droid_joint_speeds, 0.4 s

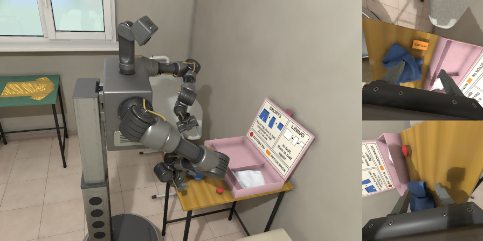R joints 60 7 -135 118 -58 -102 89, 361 -79 58, 76 28 -58, -55 -20 -81, 61. L joints 84 21 -111 132 -80 -43 116, 421 155 161, 38 -7 -92, 92 8 38, 88. Torso joints 855. Base. Camera 4 -1035 1049, 23 82 -53, 97 -22 9

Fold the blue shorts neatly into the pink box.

[-0.55, 0.57, 1.36, 0.19, 0.44, 0.50, -1.82, 0.47, 0.00, 0.00, 0.00, 0.01, -0.01, 0.00, 0.02, 0.20, -0.001, 0.000, 0.000, 0.000]
